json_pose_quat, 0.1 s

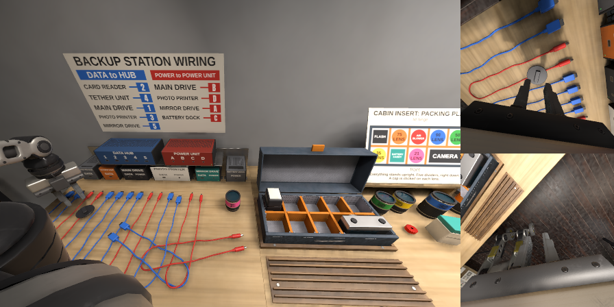R 330 -351 272, 0 0 -100, 0 -100 0, 22. L 133 687 76, 0 0 -100, 99 -12 0, 28. Base. Head 31 34. Camera 115 46 505, 70 43 -57, 52 -85 0
{"right": {"position": [0.330, -0.351, 0.272], "rotation": [0.001, 1.000, -0.002, 0.000], "gripper": 0.022}, "left": {"position": [0.133, 0.687, 0.076], "rotation": [0.001, -0.747, -0.665, 0.002], "gripper": 0.028}, "base": [0.000, 0.000, 0.000], "head": [0.548, 0.601]}

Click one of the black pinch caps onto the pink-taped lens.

{"left": {"position": [0.133, 0.687, 0.070], "rotation": [0.001, -0.745, -0.667, 0.002]}, "head": [0.546, 0.601]}
